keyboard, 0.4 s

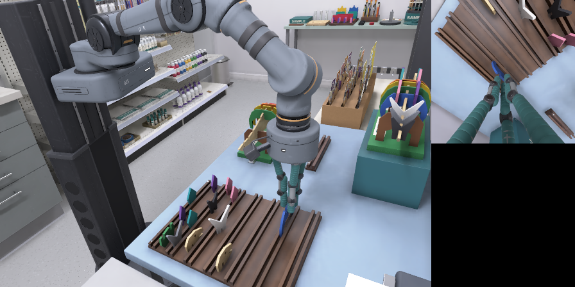R 124 465 517, 0 100 0, -86 0 52, 11. Base. Camera 1342, -5 49 87, 100 9 0

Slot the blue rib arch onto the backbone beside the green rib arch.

> r21 x11
